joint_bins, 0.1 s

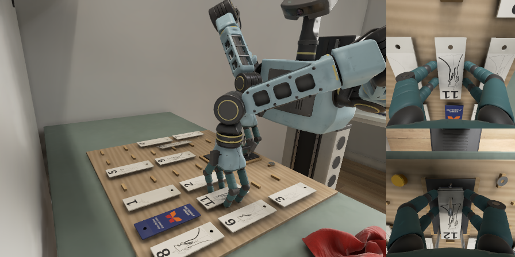R joints 148 6 -130 132 -47 40 172, 279 -36 48, 0 0 -100, -3 100 0, 44, tips 19 -30 131, 19 31 131, -19 30 131, -19 -30 131. L joints 117 27 -129 95 -66 64 144, 494 133 24, 0 0 -100, -1 100 0, 46, tips 19 31 131, 19 -31 131, -19 -31 131, -19 31 131. Torso joints 581. Base. Camera 837 515 357, -51 -80 -31, -85 53 3

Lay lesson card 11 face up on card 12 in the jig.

128 128 128 128 128 128 128 111 128 126 128 128 130 128 128 130 128 128 126 128 128 128 128 128 128 128 128 69 128 125 127 128 133 127 128 132 127 128 124 127 128 128 128 128
